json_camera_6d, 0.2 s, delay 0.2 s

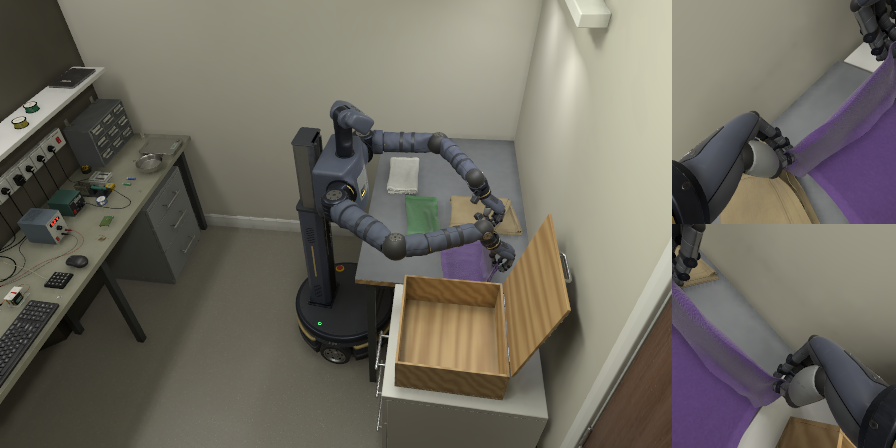R 610 150 1871, -1 74 67, 100 -4 6, 0, tips 16 34 124, 22 49 125, 2 49 126, -13 47 122, -28 49 110. L 632 1 2034, -2 74 67, -94 -24 24, 0, tips 17 -40 124, 22 -54 126, 4 -52 126, -13 -47 122, -28 -49 110. Base. Camera 1517, -7 -74 -67
{"right": {"position": [0.610, 0.150, 1.871], "rotation": [-0.073, -0.673, 0.736, 0.997, -0.043, 0.060], "gripper": 0.000, "thumb": [0.016, 0.034, 0.124], "index": [0.022, 0.049, 0.125], "middle": [0.002, 0.049, 0.126], "ring": [-0.013, 0.047, 0.122], "little": [-0.028, 0.049, 0.110]}, "left": {"position": [0.632, 0.001, 2.034], "rotation": [-0.339, 0.627, -0.701, -0.941, -0.238, 0.242], "gripper": 0.000, "thumb": [0.017, -0.040, 0.124], "index": [0.022, -0.054, 0.126], "middle": [0.004, -0.052, 0.126], "ring": [-0.013, -0.047, 0.122], "little": [-0.028, -0.049, 0.110]}, "base": [0.000, 0.000, 0.000]}

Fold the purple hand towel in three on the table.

{"right": {"position": [0.595, 0.141, 1.865], "rotation": [-0.074, -0.676, 0.733, 0.997, -0.037, 0.066], "gripper": 0.000, "thumb": [0.020, 0.071, 0.105], "index": [0.018, 0.027, 0.113], "middle": [0.005, 0.036, 0.119], "ring": [-0.013, 0.047, 0.122], "little": [-0.028, 0.050, 0.110]}, "left": {"position": [0.616, -0.008, 2.028], "rotation": [-0.339, 0.628, -0.701, -0.941, -0.241, 0.239], "gripper": 0.000, "thumb": [0.020, -0.076, 0.103], "index": [0.019, -0.031, 0.115], "middle": [0.005, -0.040, 0.119], "ring": [-0.013, -0.047, 0.122], "little": [-0.028, -0.050, 0.109]}, "base": [0.000, 0.000, 0.000]}
